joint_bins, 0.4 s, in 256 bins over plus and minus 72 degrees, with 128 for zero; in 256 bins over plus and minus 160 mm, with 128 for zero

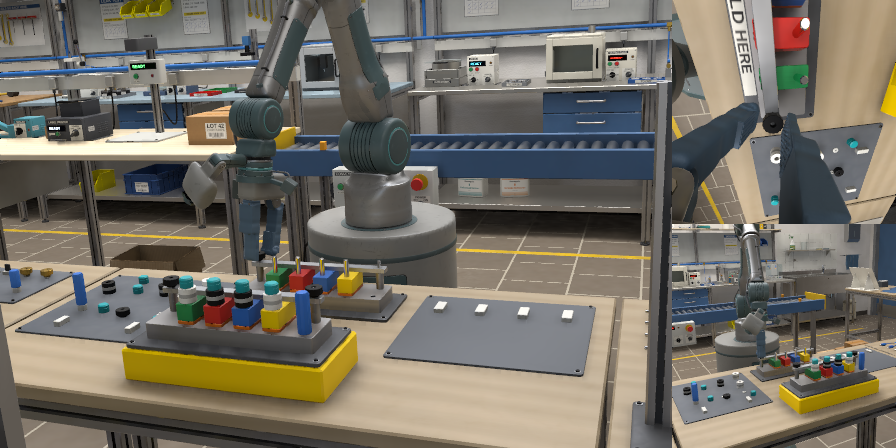R joints 25 12 131 -2 28 96, 409 -179 83, 13 -8 -99, 86 -48 15, 32. Torso joints 115. Base. Camera 1765 273 496, -95 -20 -25, -19 98 -6

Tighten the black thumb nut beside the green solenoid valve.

132 129 126 149 134 29 91 128 128 128 128
